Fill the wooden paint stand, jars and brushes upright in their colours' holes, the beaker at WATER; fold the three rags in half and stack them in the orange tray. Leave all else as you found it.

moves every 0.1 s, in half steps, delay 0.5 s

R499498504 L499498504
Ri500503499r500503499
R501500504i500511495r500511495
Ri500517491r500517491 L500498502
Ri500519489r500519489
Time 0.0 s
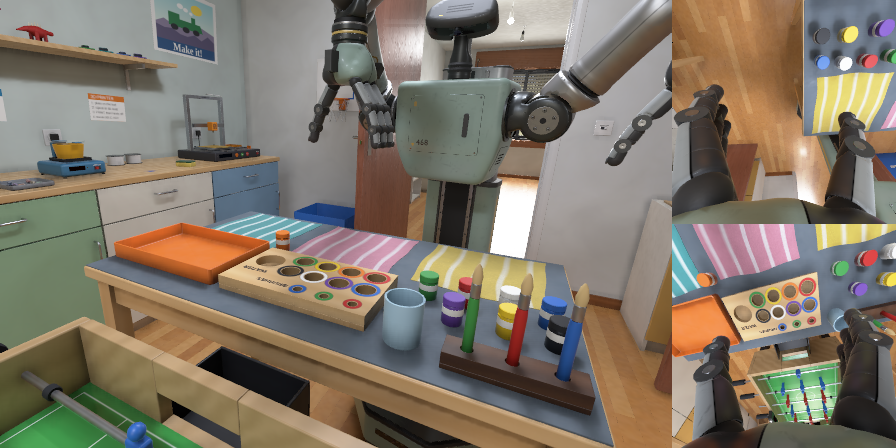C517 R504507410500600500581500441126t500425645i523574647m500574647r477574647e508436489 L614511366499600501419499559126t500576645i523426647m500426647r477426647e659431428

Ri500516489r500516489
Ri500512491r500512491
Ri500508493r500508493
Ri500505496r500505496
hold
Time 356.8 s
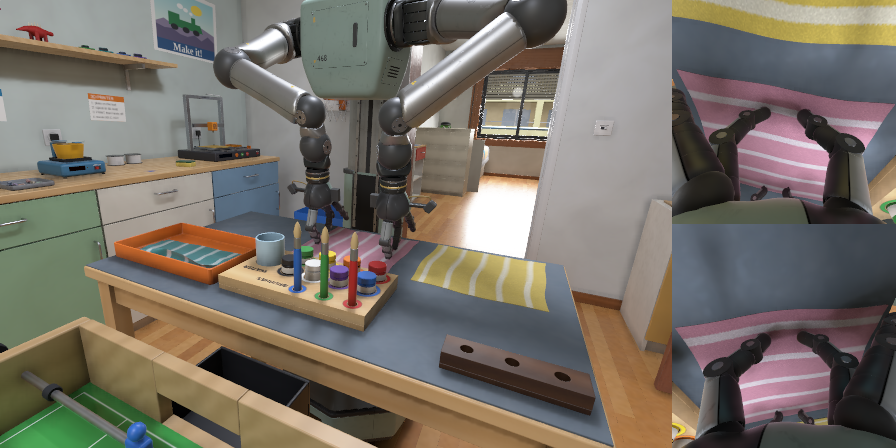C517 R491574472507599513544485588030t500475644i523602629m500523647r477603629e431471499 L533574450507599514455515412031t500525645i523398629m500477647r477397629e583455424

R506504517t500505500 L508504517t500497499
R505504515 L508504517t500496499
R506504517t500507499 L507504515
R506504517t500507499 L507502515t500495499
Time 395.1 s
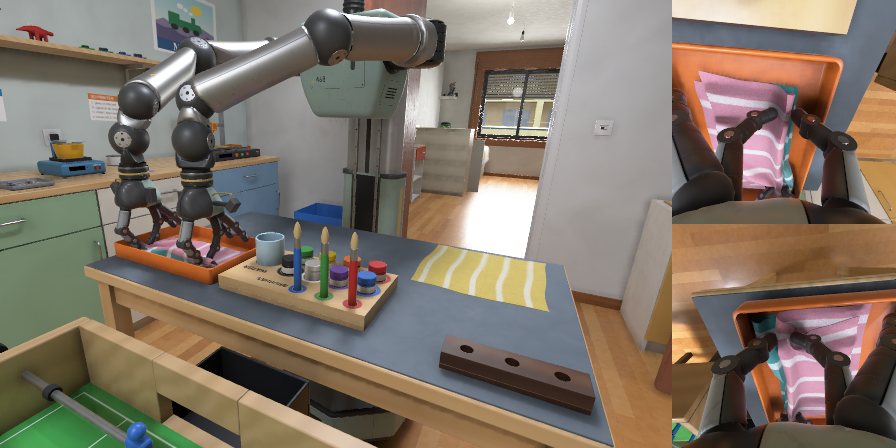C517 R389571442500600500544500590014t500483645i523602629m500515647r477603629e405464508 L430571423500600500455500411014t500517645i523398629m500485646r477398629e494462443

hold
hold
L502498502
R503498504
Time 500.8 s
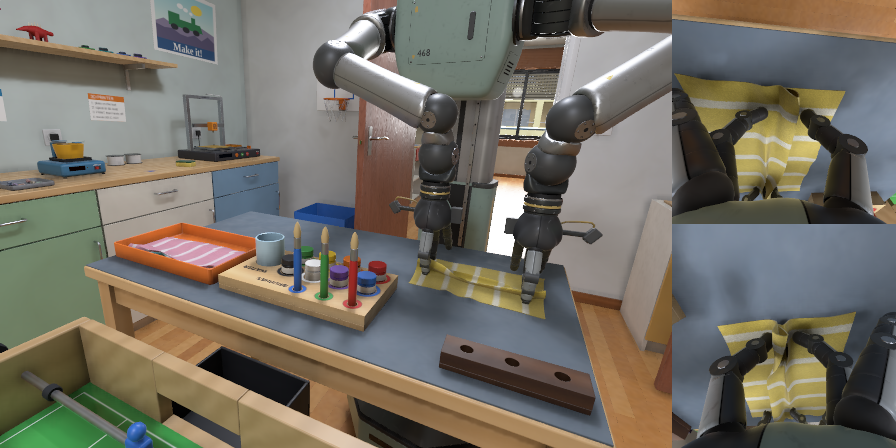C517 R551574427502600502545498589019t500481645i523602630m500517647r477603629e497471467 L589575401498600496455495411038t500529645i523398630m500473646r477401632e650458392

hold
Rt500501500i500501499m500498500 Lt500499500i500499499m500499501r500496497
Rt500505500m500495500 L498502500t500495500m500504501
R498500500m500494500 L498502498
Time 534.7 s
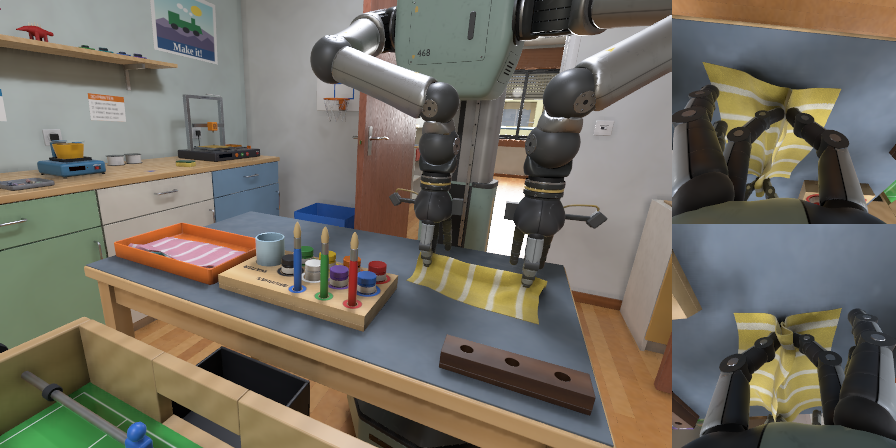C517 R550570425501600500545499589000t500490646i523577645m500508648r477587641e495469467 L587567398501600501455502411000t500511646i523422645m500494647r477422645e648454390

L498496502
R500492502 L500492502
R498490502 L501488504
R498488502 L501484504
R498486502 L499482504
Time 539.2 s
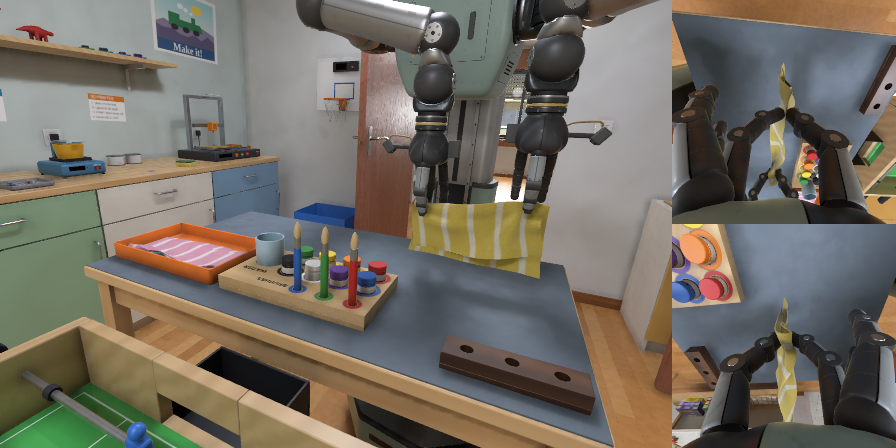C517 R544542424501600499545501589000t500490646i523577645m500508648r477587641e488442464 L583533403500600500455500411000t500511646i523422645m500494647r477422645e650434390

R451498520 L452498522
R449498521 L451498520
R451500520 L452498522
R451500520 L450498523e442494496
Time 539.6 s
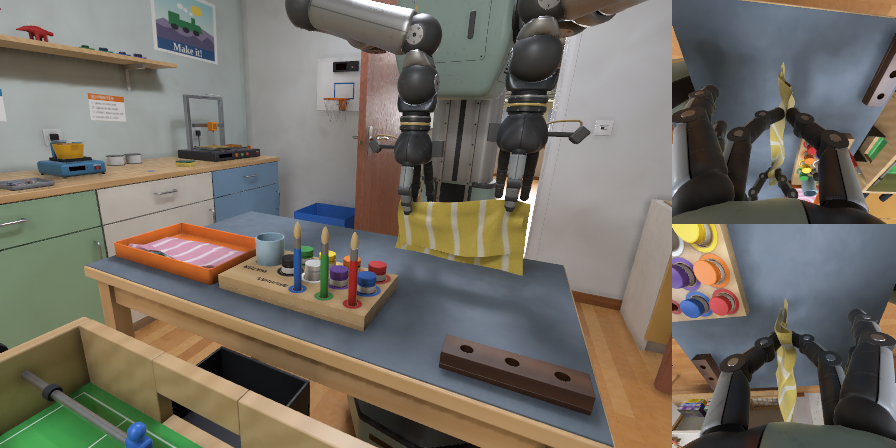C517 R536542427500600499545501589000t500490646i523577645m500508648r477587641e482442468 L576533405500600500455500411000t500511646i523422645m500494647r477422645e642434387

R452498522 L450498523e438482499
R450498523 L449498521e433478504
R450498523 L449496521e440484504
R447500521 L452498522e444496506
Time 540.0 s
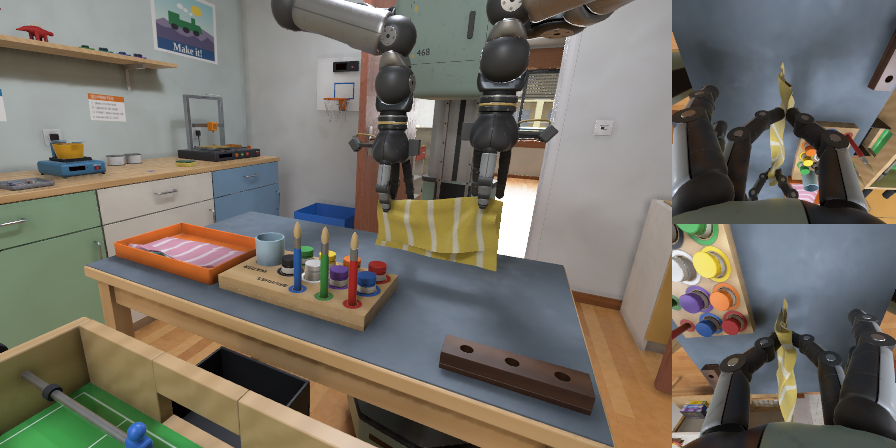C517 R526542431501600499545501589000t500490646i523577645m500508648r477587641e474441473 L566533409500600500455500411000t500511646i523422645m500494647r477422645e630434385

R449498521 L450498523e442500508
R451500520 L452498522
R451500520 L452498522
R451498520 L451498520
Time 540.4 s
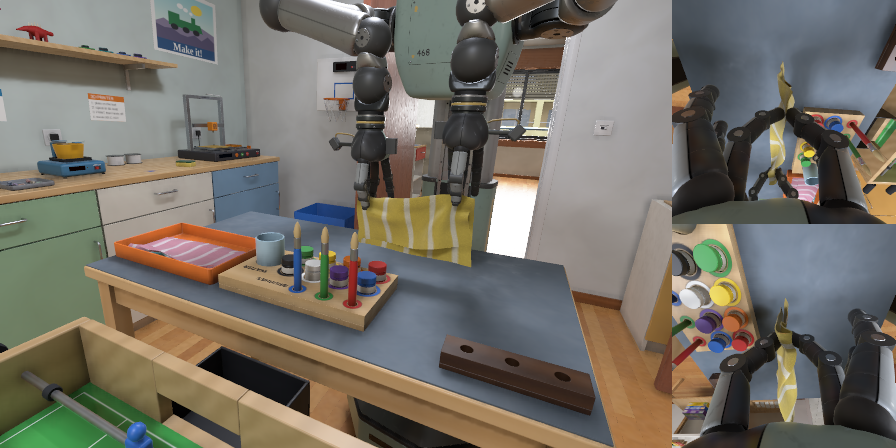C517 R515542435501600499545501589000t500490646i523577645m500508648r477587641e466440480 L555534414500600500455500411000t500511646i523422645m500494647r477422645e616431385

R451498520 L451498520
R451500520 L453498520
R451500520500500502500e480490531 L453498520
R455498520 L455498520
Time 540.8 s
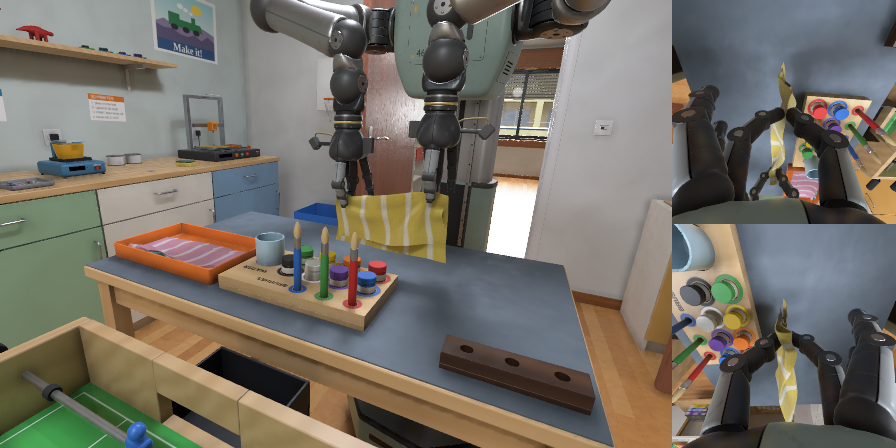C517 R504542439501600499545501589000t500490646i523577645m500508648r477587641e459439488 L544533418500600500455500411000t500511646i523422645m500494647r477422645e604431387

R459498517 L459498519
R464498516 L464498516
R468498513 L468500515
R472498512 L472500512e469498517
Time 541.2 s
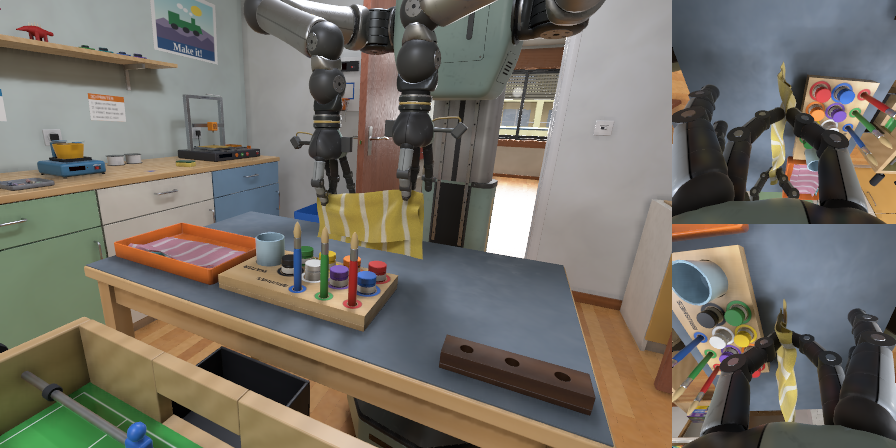C517 R493543443501600499545501589000t500491646i523577645m500508648r477587641e453438496 L533533422501600500455500411000t500511646i523422645m500494647r477422645e593432390

R476500511 L476498511e474490514
R480500510 L479496508e478488513
R483498508 L486498509e480488512
R489498506 L489498506e484486512
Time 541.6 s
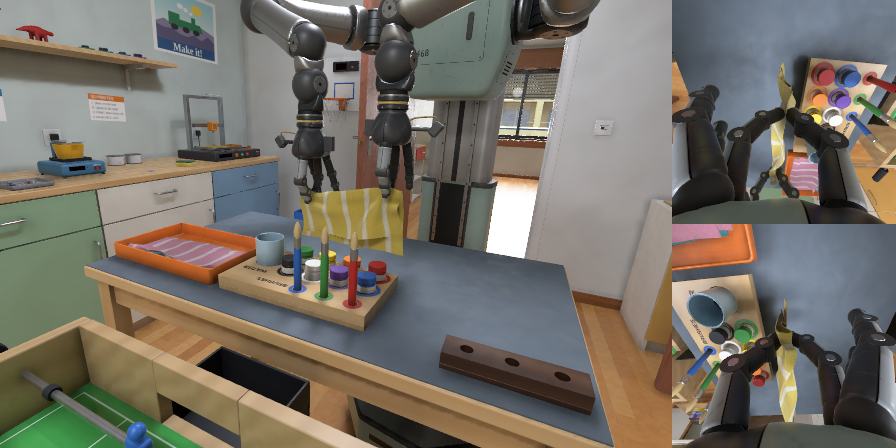C517 R484542446500600499545501589000t500491646i523577645m500508648r477587641e449437503 L524533426501600500455500411000t500511646i523422645m500494647r477422645e584432394

R493496504 L493498504
R496498503 L496500503
L498498502500500502500
L502498502
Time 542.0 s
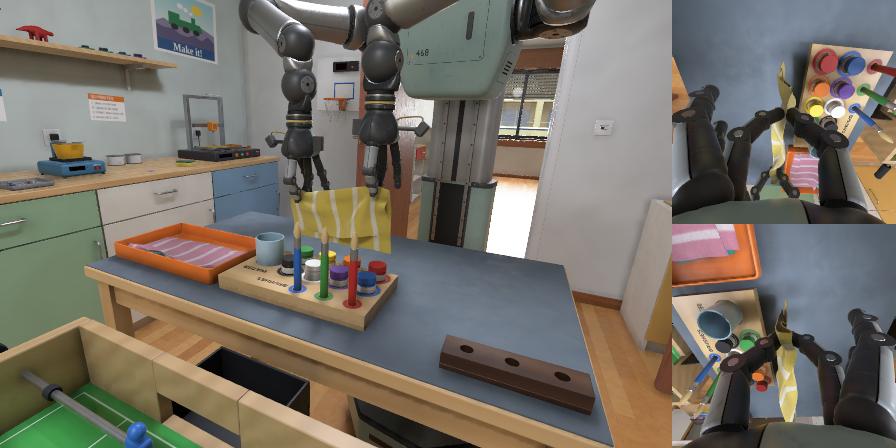C517 R478543448500600499545501589000t500491646i523577645m500508648r477587641e447436507 L519533428500600500455500411000t500511646i523422645m500494647r477422645e579431397

hold
R502498502
hold
hold
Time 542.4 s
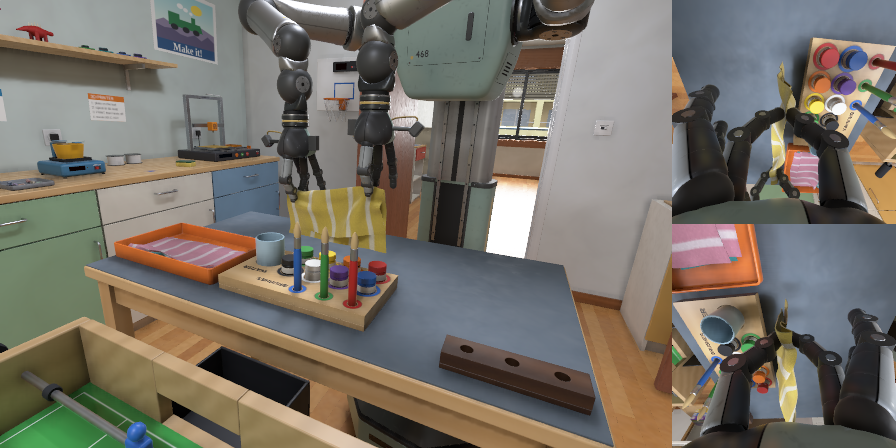C517 R476542449500600499545501589000t500491646i523577645m500508648r477587641e447436509 L517534429500600500455500411000t500511646i523422645m500494647r477422645e576429399

R504498501 L504498499
R506498499 L506498499
hold
hold
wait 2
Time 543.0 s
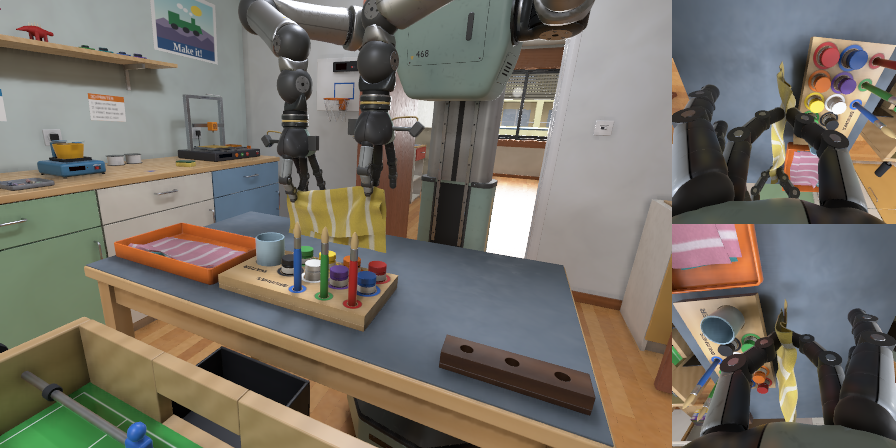C517 R476542449500600499545501589000t500491646i523577645m500508648r477587641e447436509 L517533429500600500455500411000t500511646i523422645m500494647r477422645e576429399

B500499500
B501494500
B503484500
B506472500
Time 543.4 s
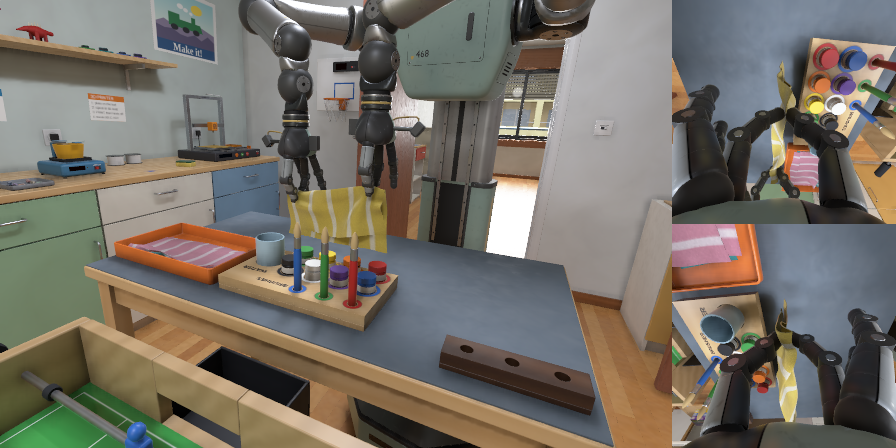C517 R477542449500600499545501589000t500491646i523577645m500508648r477587641e447436508 L517533429500600500455500411000t500511646i523422645m500494647r477422645e577429398

B508461500
B509452500
B510445500
L501498504 B511441500
B512438500
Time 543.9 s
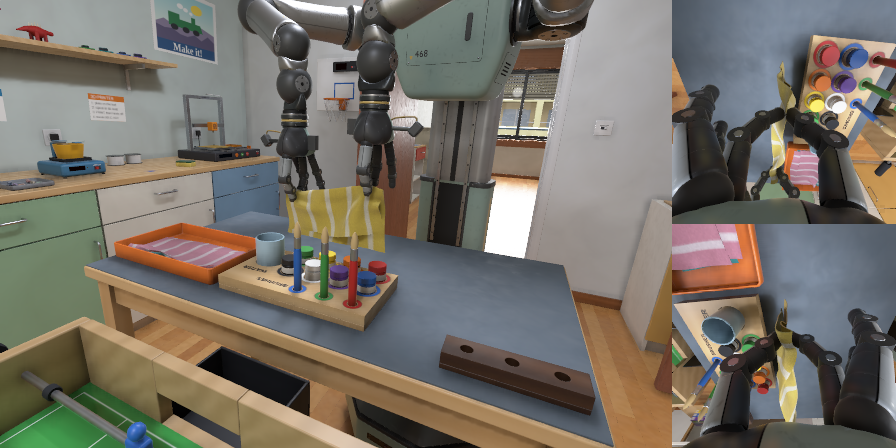C517 R475542450500600499545501589000t500491646i523577645m500508648r477587641e444436510 L516533430499600500455500411000t500511646i523422645m500494647r477422645e574429400

B512438500
B512440500
B511442500
B510447500
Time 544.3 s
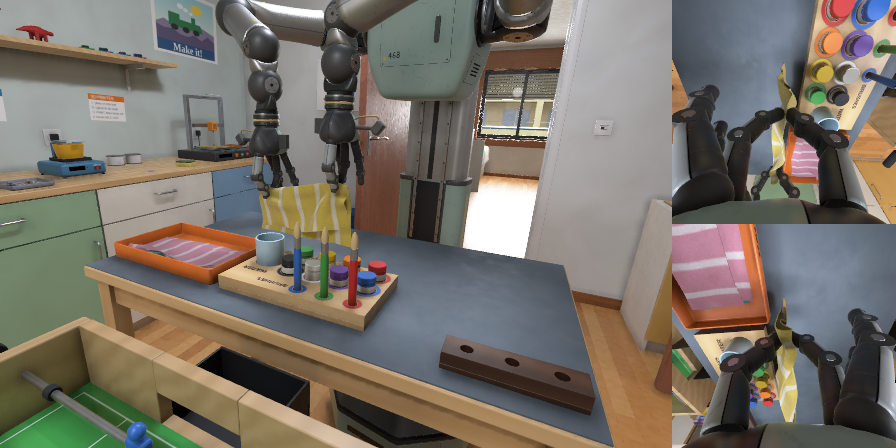C517 R456543459500600499545501589000t500491646i523577645m500508648r477587641e426436518 L497534438500600500455500411000t500511646i523422645m500494647r477422645e556429408

B508455500
B507464500
B505474500
B503485500
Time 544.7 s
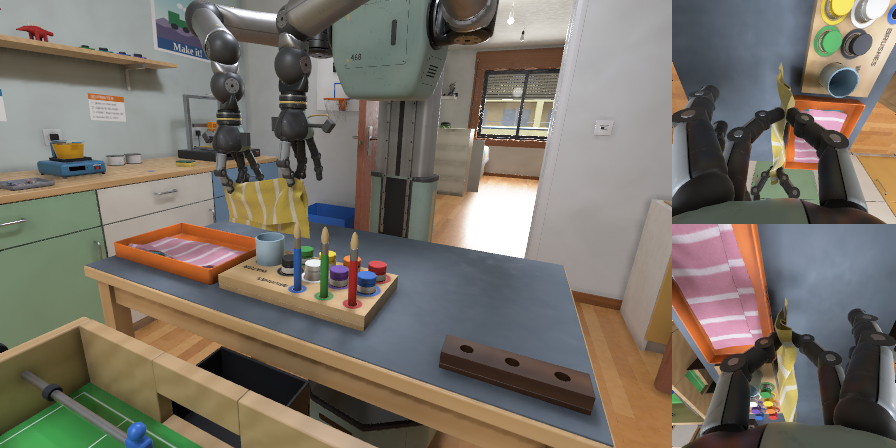C517 R432543470500600499545501589000t500491646i523577645m500508648r477587641e402436530 L472533450500600500455500411000t500511646i523422645m500494647r477422645e532429420

hold
hold
hold
hold
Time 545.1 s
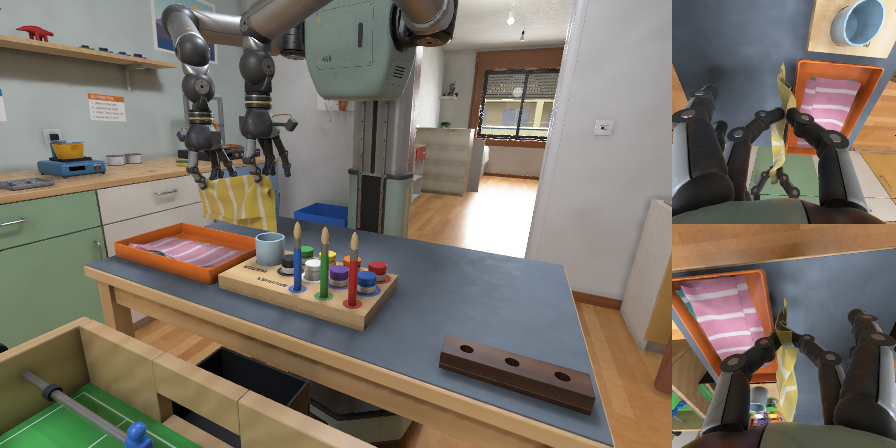C517 R413543480501600499545501589000t500491646i523577645m500508648r477587641e383436539 L453533459500600500455500411000t500511646i523422645m500494647r477422645e514429429

hold
hold
hold
hold
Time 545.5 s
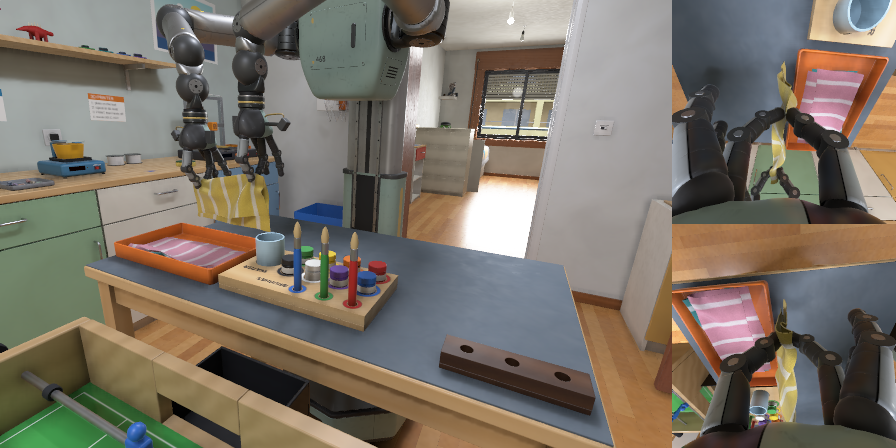C517 R410542481500600499545501589000t500491646i523577645m500508648r477587641e380436540 L450533460500600500455500411000t500511646i523422645m500494647r477422645e510429430

hold
hold
hold
hold
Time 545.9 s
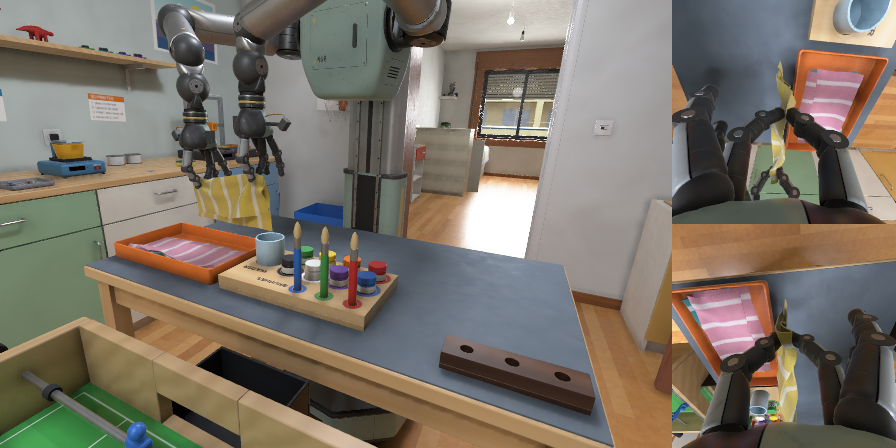C517 R410543481500600499545501589000t500491646i523577645m500508648r477587641e380436540 L450533461500600500455500411000t500511646i523422645m500494647r477422645e510429430

hold
hold
R502496502e500504498 L502496502e500504500
Re500508500 Le502506500
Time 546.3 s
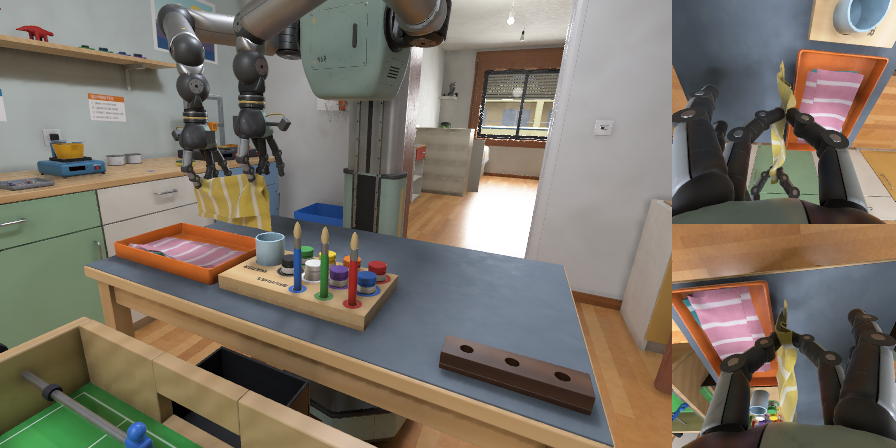C517 R410542481500600499545501589000t500491646i523577645m500508648r477587641e380436540 L450533461500600500455500411000t500511646i523422645m500494647r477422645e510429430

Re500512502 Le504510501
Re500516502 Le506514501
Re501516504 Le506516501
R502496500e500516502 Le506514501
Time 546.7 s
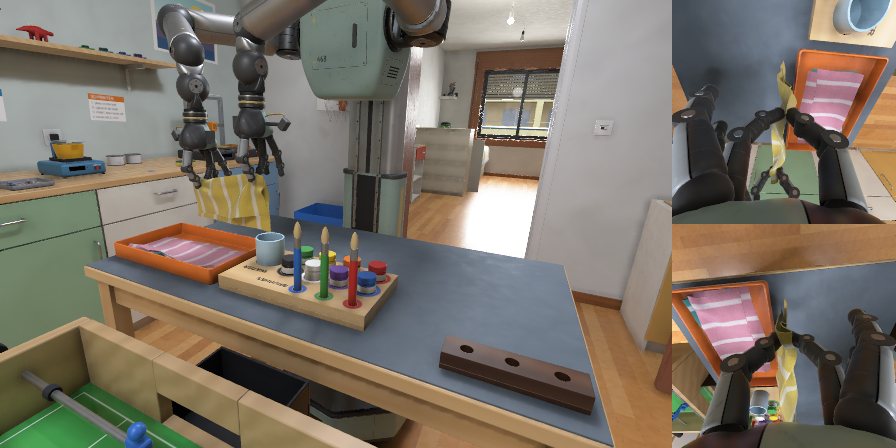C517 R410542481500600499545501589000t500491646i523577645m500508648r477587641e380436540 L450533461500600500455500411000t500511646i523422645m500494647r477422645e510429430

Re500516502 Le504514501
Re500514502 Le502512502
R502500502e502512500 L502500502e502512502
Re502508498
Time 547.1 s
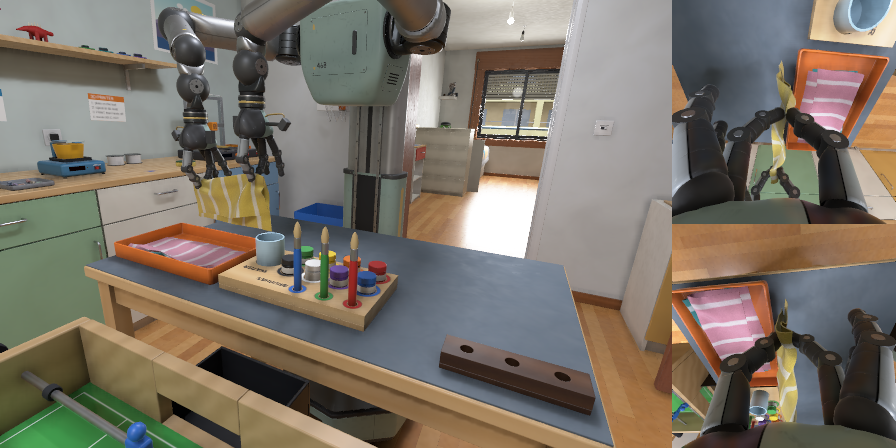C517 R410543481500600499545501589000t500491646i523577645m500508648r477587641e380439541 L450534461500600500455500411000t500511646i523422645m500494647r477422645e511431430

hold
hold
hold
hold
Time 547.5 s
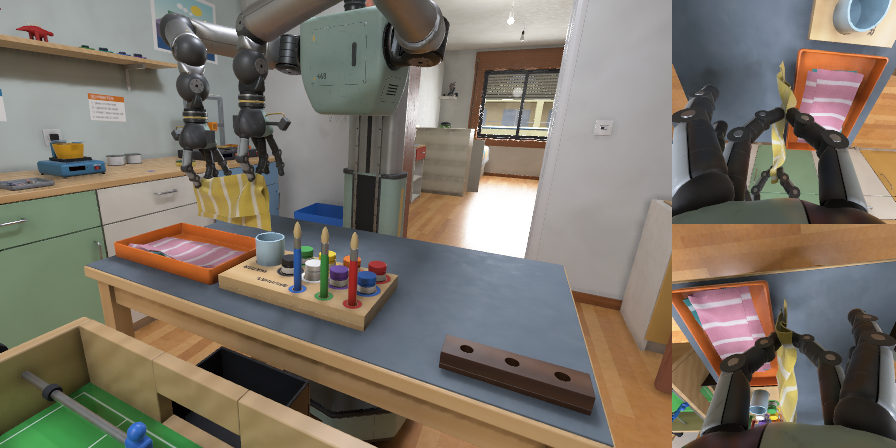C517 R410542481500600499545501589000t500491646i523577645m500508648r477587641e379442543 L450533461500600500455500411000t500511646i523422645m500494647r477422645e512434430

hold
hold
R502500500 L502500500
R502500498 L502500498e497488505
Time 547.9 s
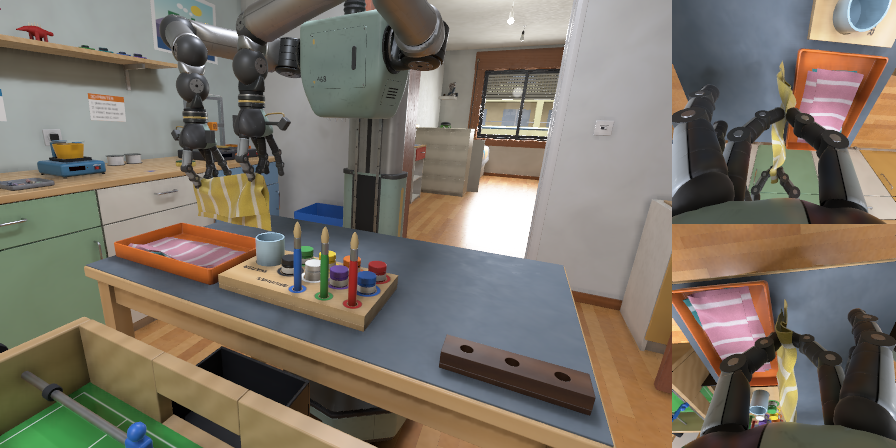C517 R410542481500600499545501589000t500491646i523577645m500508648r477587641e379442543 L450533461500600500455500411000t500511646i523422645m500494647r477422645e512434431

R499498496 L499498494e495482507
R499498494 L498498492e497488505
R496500493 L498500488e498494502
R494500491 L495500487
R494498489 L495498485
R493500487 L494498483
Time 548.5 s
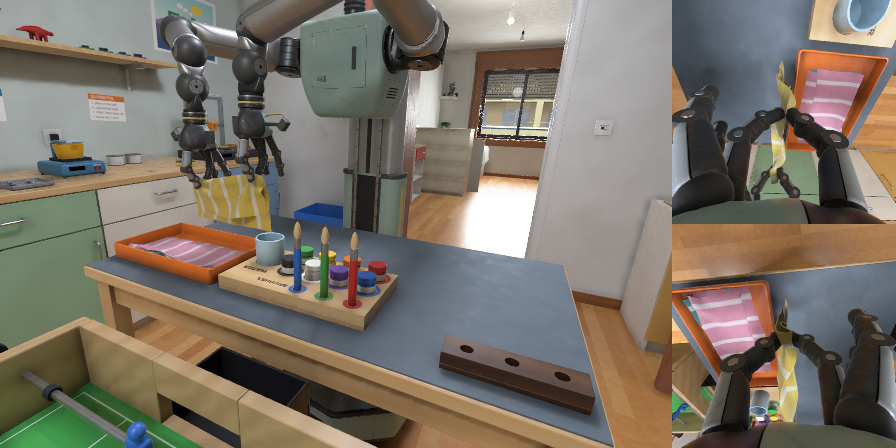C517 R410543480500600499545501589000t500491646i523577645m500508648r477587641e380442543 L450534460500600500455500411000t500511646i523422645m500494647r477422645e512433431

R493500485 L492500483
R493500485 L492500483
R493500485 L494502483
R493500485 L494504483
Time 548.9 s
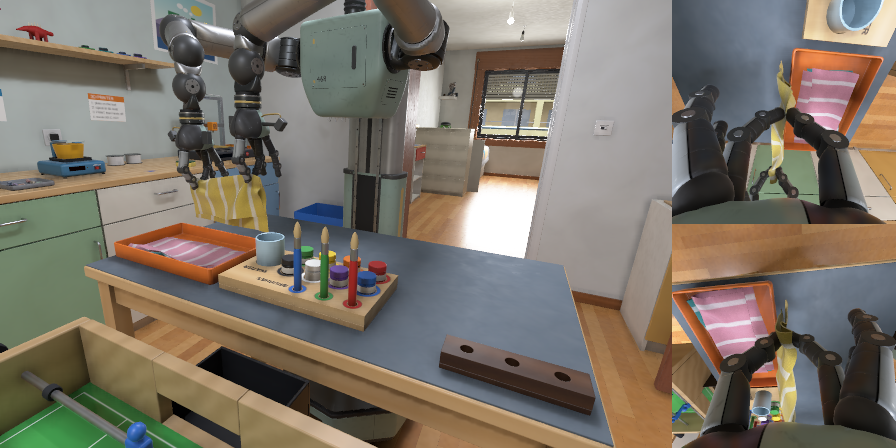C517 R408543478500600499545501589000t500491646i523577645m500508648r477587641e380442542 L449534458500600500455500411000t500511646i523422645m500494647r477422645e512431432

R493502487502500502500 L495508487
R494504489 L498512490
R496508489 L498516492
R496512491 L499518494
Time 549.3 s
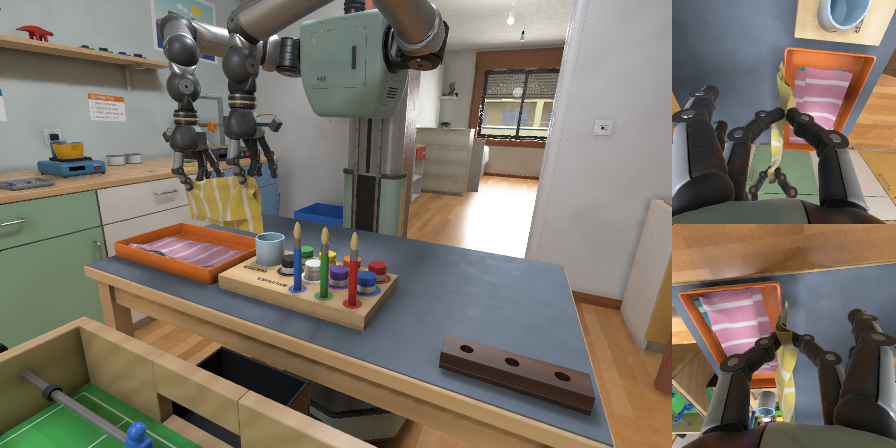C517 R406543475500600499545501589000t500491646i523577645m500508648r477587641e381443540 L446534454500600500455500411000t500511646i523422645m500494647r477422645e511431432

R499514494 L499518496
R499514496 L499516496
R499514496 L499516494
R499514494 L498516492
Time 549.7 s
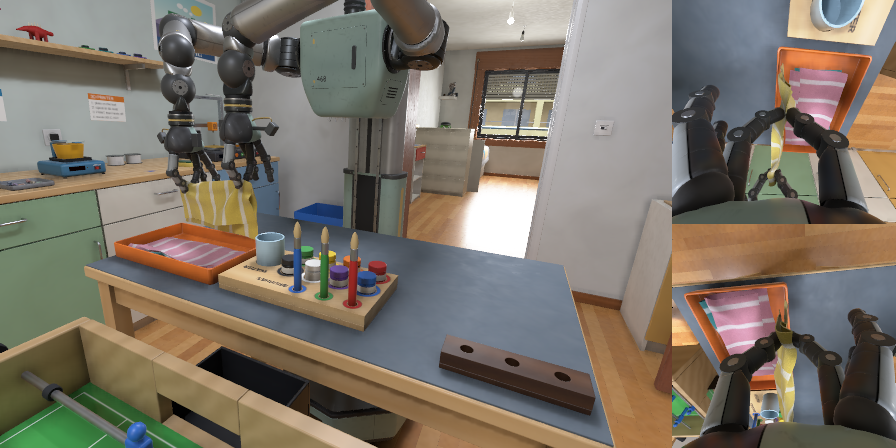C517 R404544472500600500545500589000t500491645i523577645m500508648r477587641e382443537 L445536451500600500455500411000t500511646i523422645m500494647r477422645e511433432

R499516494 L498516492
R499516494 L500516490
R499514494 L498514490e496520499
R499512494 L498512488
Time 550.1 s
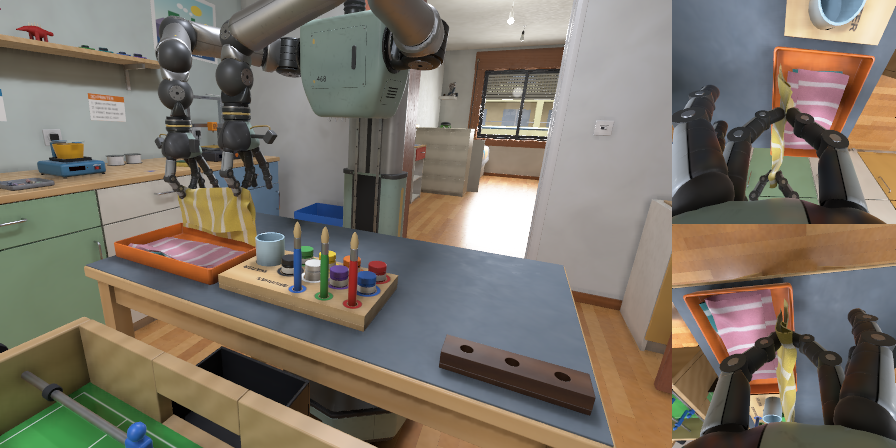C517 R403547470500600500545500589000t500491645i523577645m500508648r477587641e383445535 L444540449500600500455500411000t500511646i523422645m500494647r477422645e510435432

R498512492 L498514490
R498512492 L498514488
R496512491 L496512489
R496512491 L495512487500500500500
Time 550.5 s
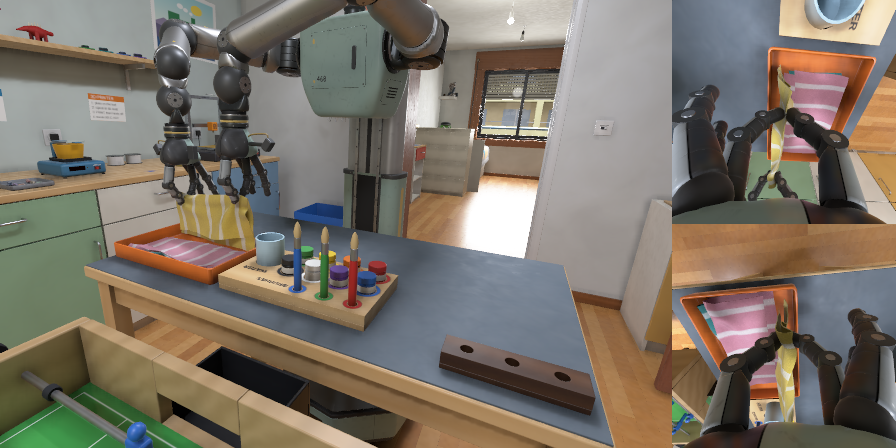C517 R402551469500600500545500589000t500491645i523577645m500508648r477587641e383447534 L443544447500600500455500411000t500511646i523422645m500494647r477422645e509438432

R496510489 L496512489502500500500
R498510490 L495510487
R496510491502500500500 L495510487502500500500
R496510491 L495510487
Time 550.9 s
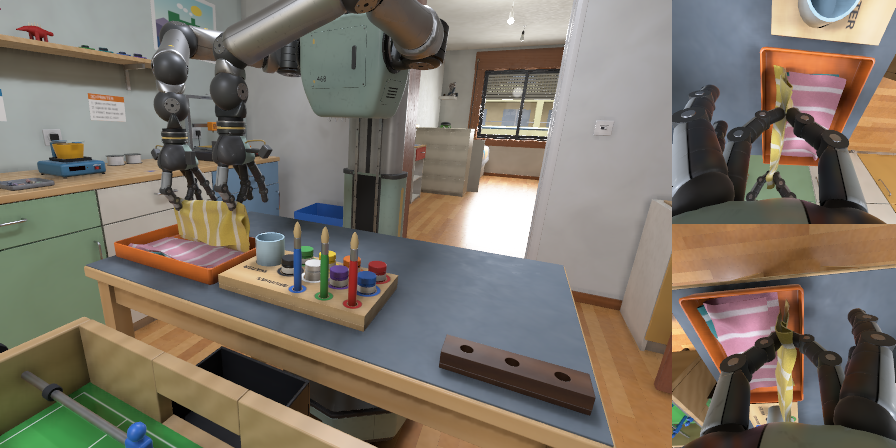C517 R402554467500600500545500589000t500491645i523577645m500508648r477587641e384449532 L442547445500600500455500411000t500511646i523422645m500494647r477422645e508441432

R496508489502500500500 L495508487502500500500
R496506491502500500500 L498508488
R498504492502500500500 L498508490
R499502494502498500500 L498506492500500500500
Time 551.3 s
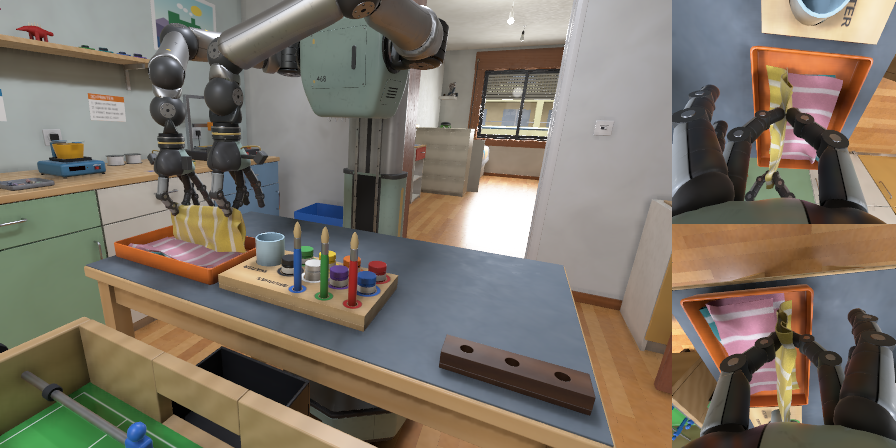C517 R400557464500600500545500589000t500491645i523577645m500508648r477587641e385451530 L440550442500600501455501411000t500511646i523422645m500494647r477422645e507443432

R499502496 L501502496
L502500498
L502500500500500500500
hold
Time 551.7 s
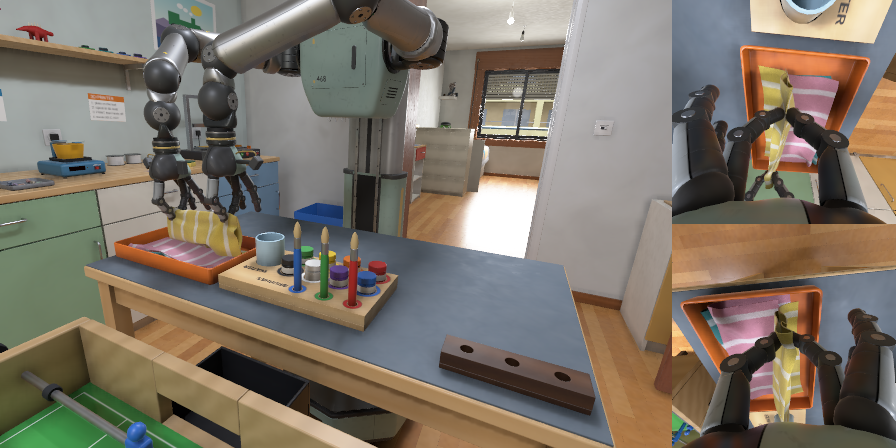C517 R399559462501600502545498589000t500491645i523577645m500508648r477587641e387452527 L439553439501600503455503411000t500511646i523422645m500494647r477422645e505445433

L502498502
hold
hold
hold
